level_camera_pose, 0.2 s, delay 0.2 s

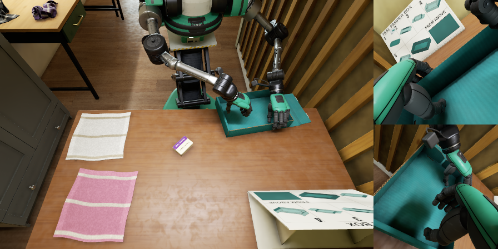R 225 689 527, -3 100 1, 99 3 17, 48, tips 15 15 124, 21 79 125, 4 79 125, -13 79 121, -27 82 110. L 405 748 496, 0 91 -41, -4 41 91, 42, tips 16 -23 123, 20 -82 125, 4 -79 125, -12 -75 122, -27 -89 109. Base. Camera 774, 0 84 55, 100 0 0
R556672382497600501599503517048t500500500i500500500m500500500r500500500l500500500 L601687374500591459496541591042t500500500i500500500m500500500r500500500l500500500 B500500500

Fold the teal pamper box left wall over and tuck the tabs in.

R565682381499600501599501516062t500492500i500508500m500507500r500507500l500507499 L601690374500591459496541591049t500509501i500502500r500501500l499499500
